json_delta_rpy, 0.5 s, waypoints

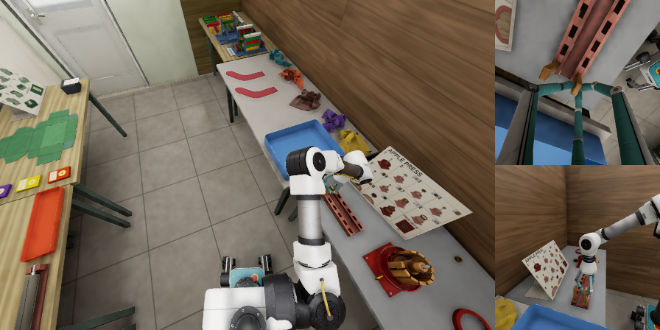R 522 -495 102, 0 0 -100, -34 94 0, 6, tips 0 -14 198, 4 5 197, -5 6 197. Base. Camera 119 -10 1047, 52 -1 -85, -3 -100 0

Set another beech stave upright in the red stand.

{"arm": {"position": {"x": -0.7, "y": -0.2, "z": 77.1}, "grip": 0.00, "thumb": {"thumb_x": 0.0, "thumb_y": 11.9, "thumb_z": -3.9}, "index": {"index_x": -2.7, "index_y": -10.2, "index_z": -1.7}, "middle": {"middle_x": 4.0, "middle_y": -10.2, "middle_z": -2.7}}, "base": {"forward": 0.0, "left": -0.1, "turn_left": 0.0}}
